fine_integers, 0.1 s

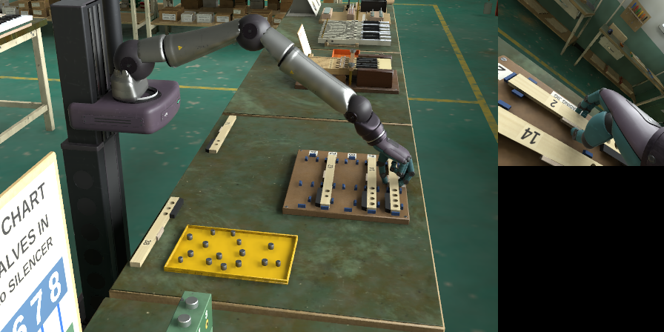R 808 -26 853, 0 0 -100, 100 1 0, 26, tips 15 25 124, 24 66 126, 6 66 125, -10 43 56, -22 42 51. Base. Camera 697 -1620 1621, -17 89 -42, 98 18 0
80820,-2603,85306,22079,22269,6,2593,1537,2500,12437,2353,6609,12577,644,6576,12505,-995,4277,5575,-2172,4156,5122,0,0,0

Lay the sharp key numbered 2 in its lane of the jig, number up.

80682,-2544,85951,22086,22269,-5,3529,1539,1856,12432,2352,7352,12559,643,7333,12501,-1001,4239,5654,-2102,4071,5198,-4,-2,0
